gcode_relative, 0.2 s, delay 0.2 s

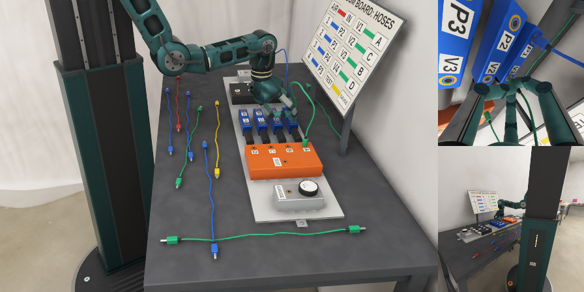R 206 466 67, 35 54 -76, 34 68 65, 2, tips 0 2 143, 12 7 152, -11 6 150. Base. Camera 1010 -271 647, -72 43 -54, 52 86 0

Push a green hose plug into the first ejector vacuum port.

G91 G1 X-0.2 Y-0.1 Z-3.0 A0.0 B0.0 C0.0 S26.9
M100 (thumb) 1.0 8.2 -6.1
M100 (index) 2.0 -6.0 -0.1
M100 (middle) -1.9 -2.0 2.8
